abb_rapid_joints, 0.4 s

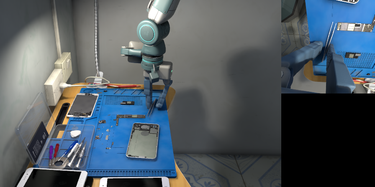R joints -60 71 86 0 23 73, 320 511 15, 0 0 -100, 23 97 0, 17. Torso joints 88. Camera -560 527 527, 88 2 -47, 2 -100 1
MoveAbsJ [-60.5,70.6,85.5,0.0,23.4,73.5], vmax, fine, tool0;
g_MoveTo 17.1;
Set_torso [88.2];

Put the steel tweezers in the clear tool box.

MoveAbsJ [-60.1,69.6,88.6,-0.2,21.3,73.4], vmax, fine, tool0;
